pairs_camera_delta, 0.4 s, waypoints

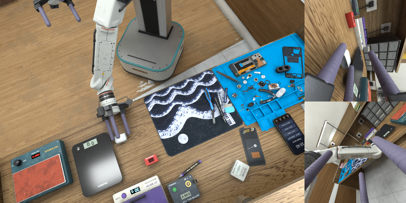R -337 -329 739, 51 82 -28, -85 53 2, 116. L -135 141 813, 34 93 -13, -1 -13 -99, 66. Camera 838, -10 -34 -93

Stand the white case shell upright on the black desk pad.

R: position x=+0 y=+0 z=+0 rotation rx=+0.0 ry=-0.1 rz=+0.0 | L: position x=-2 y=+4 z=+9 rotation rx=+0.1 ry=+0.0 rz=-0.1
